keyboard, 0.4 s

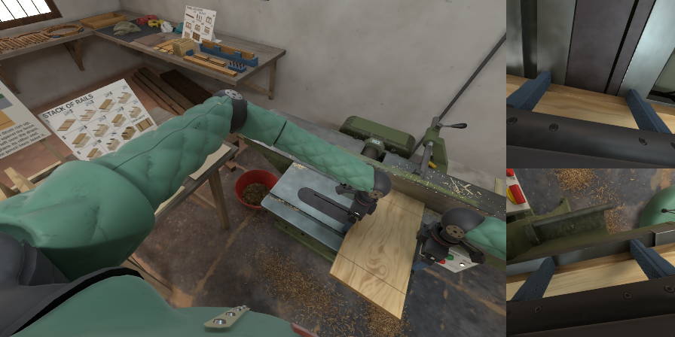R 559 730 251, 1 100 -1, -58 0 -81, 109. L 373 731 387, -1 100 0, 58 0 81, 110. Base. Head 16 49. Camera 1581, -1 76 66, 100 1 0

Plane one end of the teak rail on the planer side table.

R> a19 w13 L> a18 w13
